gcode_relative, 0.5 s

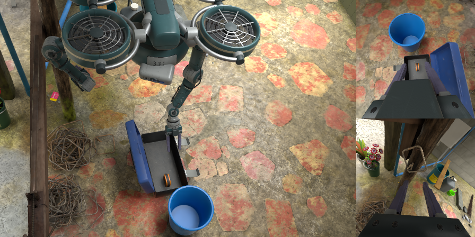R -131 -367 677, -80 -28 -53, -50 80 33, 40. L 241 108 429, 51 4 -86, 7 -100 0, 50. Camera 1082 -290 2140, -50 22 -84, 20 97 14

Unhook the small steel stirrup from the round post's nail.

T1 G91 G1 X-48.7 Y-9.1 Z22.8 A11.8 B8.6 C9.2 S39.7
